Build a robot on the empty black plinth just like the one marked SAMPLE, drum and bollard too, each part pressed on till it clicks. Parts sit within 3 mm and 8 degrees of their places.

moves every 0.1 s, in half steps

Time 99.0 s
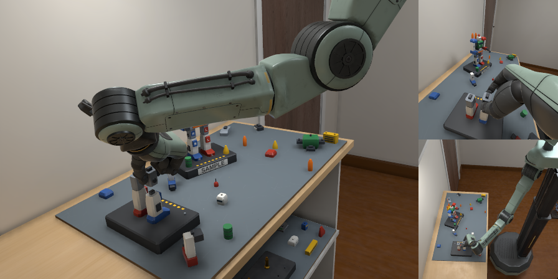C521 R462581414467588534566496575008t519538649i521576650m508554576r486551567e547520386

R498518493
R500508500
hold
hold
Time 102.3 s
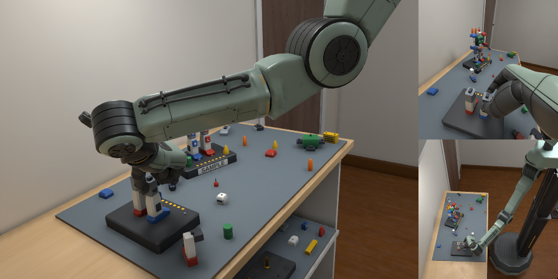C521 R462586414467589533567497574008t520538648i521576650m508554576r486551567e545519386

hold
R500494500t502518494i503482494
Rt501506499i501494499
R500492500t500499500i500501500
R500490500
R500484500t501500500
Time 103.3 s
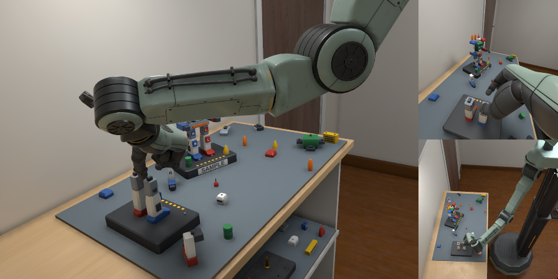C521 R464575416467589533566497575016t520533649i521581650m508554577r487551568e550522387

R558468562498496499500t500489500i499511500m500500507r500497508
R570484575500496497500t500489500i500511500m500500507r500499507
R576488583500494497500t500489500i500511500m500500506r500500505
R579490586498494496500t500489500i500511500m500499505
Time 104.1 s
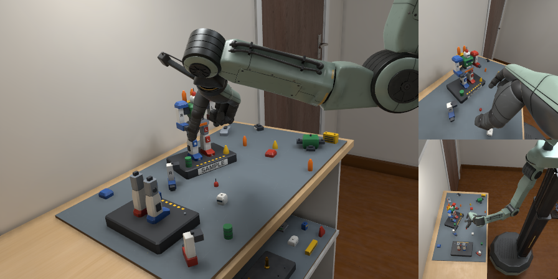C521 R495568451468592525557498582058t520504648i520610650m508552589r487548580e583536400

R581490587500492494500t500490500i500509500
R578490587500490494500i500505500
R571490592500490494500i500501500
R560490599500490494500
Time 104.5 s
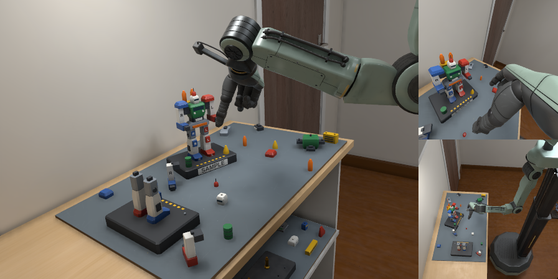C521 R512565471470593520551498586072t520494648i520619650m508552590r487548580e595538401

R544490606500490494500
R526490611500492494500
R507490616500492494500
R494492618500492494500
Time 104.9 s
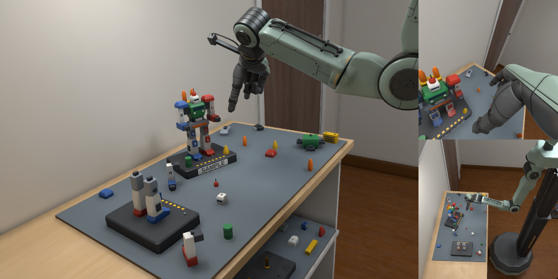C521 R519563495473595516544498590072t520494648i520618650m508552590r487548580e591537408

R486490619500492494500
R484490618501490496500
R484490618501490496500
R486488619501492496500
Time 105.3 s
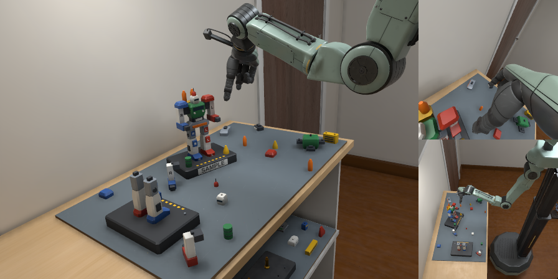C521 R515561520475596513537497593072t520494648i520618650m508552590r487548580e580532424

R483488619500494497500
R483490619500494497500
R484490618500494497500
R485492610501494498500
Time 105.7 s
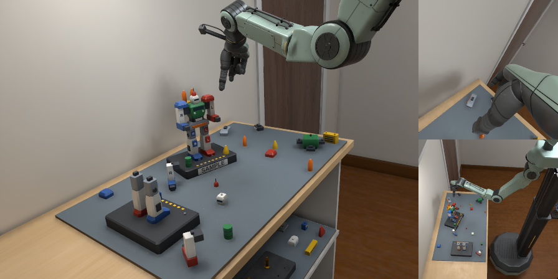C521 R512559543478597510532498595072t520494648i520618650m508552590r487548580e570521443

R487496599501496498500
R489504580
R492512556
R496516533
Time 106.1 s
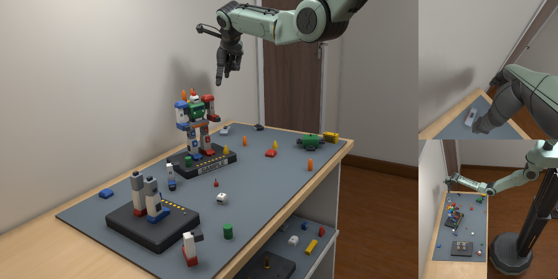C521 R509560564479597509529498596072t520494648i520618650m508552590r487548580e565509457

R497510516
R499504504
R499500502
hold
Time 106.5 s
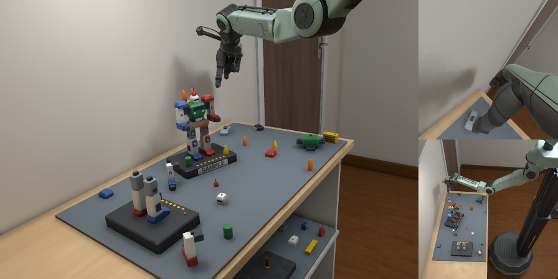C521 R509562566478597510530497595072t520494648i520618650m508552590r487548580e564508459

hold
hold
R500502500
R500510500e500510500
R500522500e500524500
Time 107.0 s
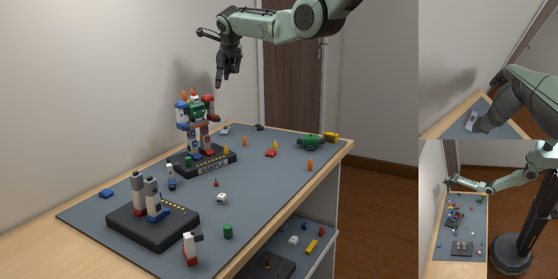C521 R509563566478597510530497595072t520494648i520618650m508552590r487548580e564508459

R500534500e501536498
R500542500e501542498
R500550500e500542500
R500552500e500542500
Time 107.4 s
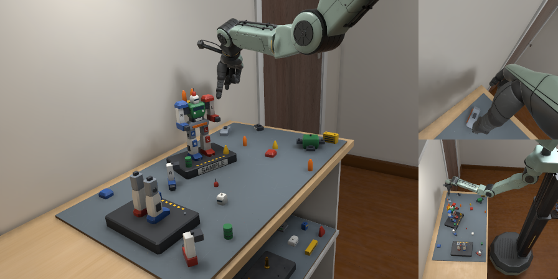C521 R509574566478597510530497595072t520494648i520618650m508552590r487548580e564517459

R500546500e500542500
R500540500e500542497
R500540500e500542497
R500540500e500542500
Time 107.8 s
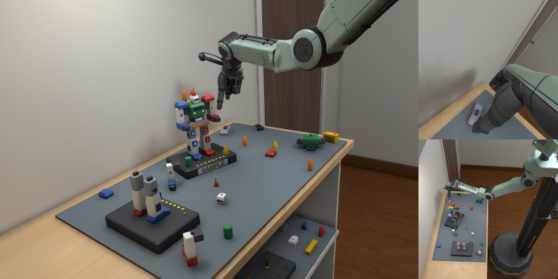C521 R509583566478597510530497595072t520494648i520618650m508552590r487548580e564526459

R500542500e500542500
R500542500e500542500
R500540500e500542497
R500538500e498542499
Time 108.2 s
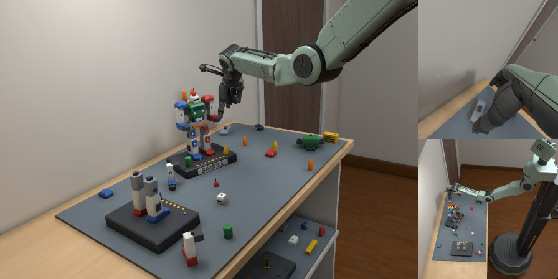C521 R509593566478597510530497595072t520494648i520618650m508552590r487548580e564536459

R500540500e498542499
R500542500e500542500
R500540500e500542500
R500530500e500542497
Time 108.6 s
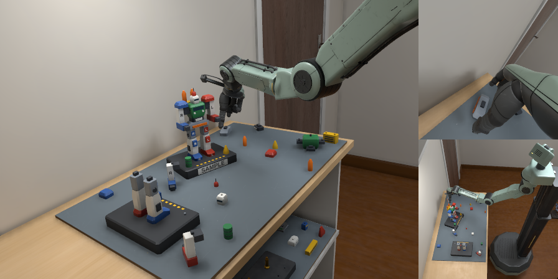C521 R509601566478597510530497595072t520494648i520618650m508552590r487548580e564545459

R500518500e500530497
hold
hold
R500512497t500502500i500499500
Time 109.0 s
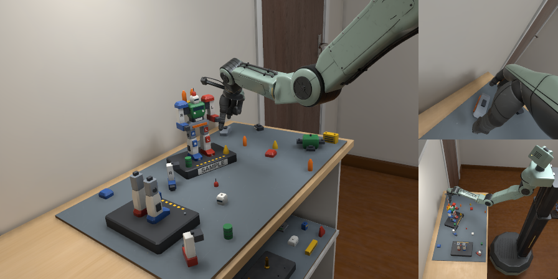C521 R509603566478597510530497595072t520494648i520618650m508552590r487548580e564549459

R501528496t500506500i500495500
R503536497502500501500t500506500i500495500
R500534500t500506500i500495500
R501526498t500506500i500495500
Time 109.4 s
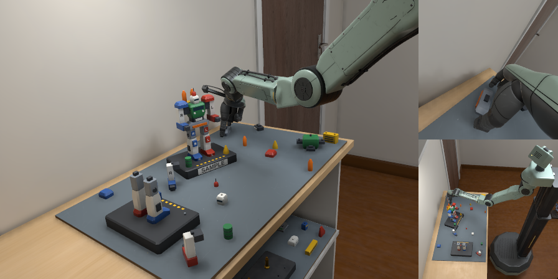C521 R509610566478597510530497595061t520502648i520611650m508552590r487548580e565549458

R500514500t500506500i500495500
Rt500506500i500495500
Rt500506500i500495500
R500506500501500498500t500507500i500495500
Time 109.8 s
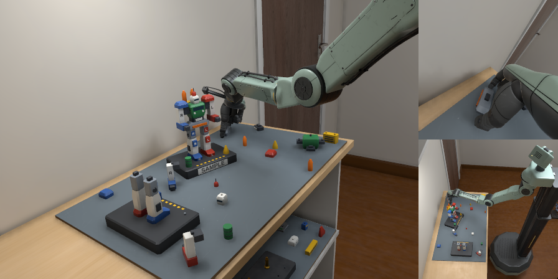C521 R509611566477597510530497595055t520504648i520605650m508552590r487548580e564549459

Ri500495500
Rt500507501i500495500
Rt500507501i500495500
Ri500495500
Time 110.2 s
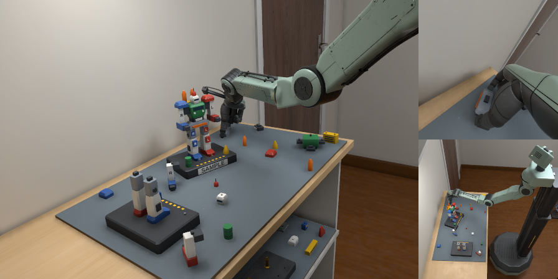C521 R509611566478597510530497595051t520505649i520598650m508552590r487548580e564549458

Rt500506500i500495500
Rt500505500i500497500
R502508501t500514500i501490499m500500497r500500497
Rt501522499i502483498m500499496r500500496
Rt501525499i502482498m500500496
Rt501527499i502481498m500500496r500500497
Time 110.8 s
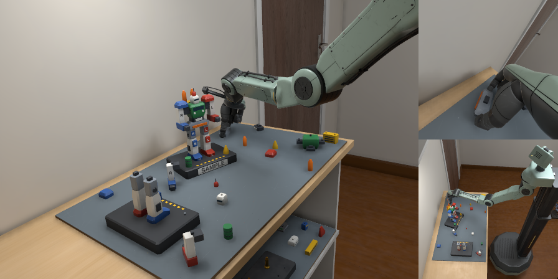C521 R509611566477597510530497595049t520505648i520595650m508552586r487548576e564549459

R500508503t501526499m500500496r500500497
Rm500500496r500500497
R502506501m500500496r500501497
R503496500
